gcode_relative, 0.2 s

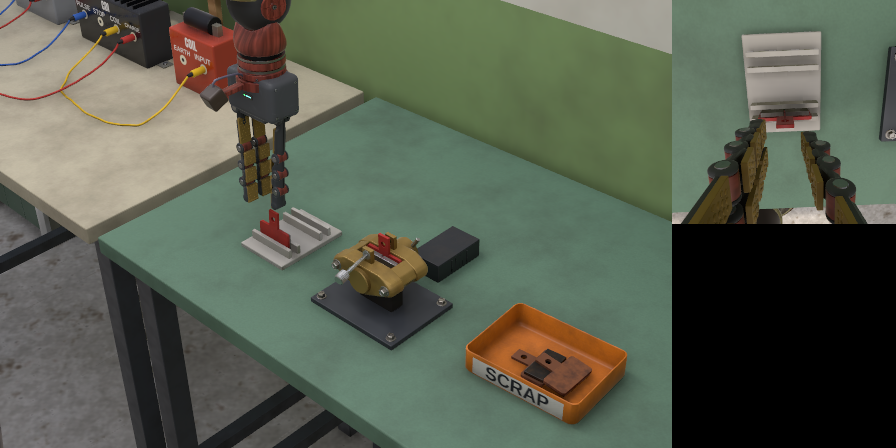R 620 73 955, -5 -3 -100, 35 -94 1, 30. Camera 230 -1146 1752, 31 77 -56, 92 -40 -4

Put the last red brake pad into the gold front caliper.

G91 G1 X-0.2 Y-1.5 Z0.0
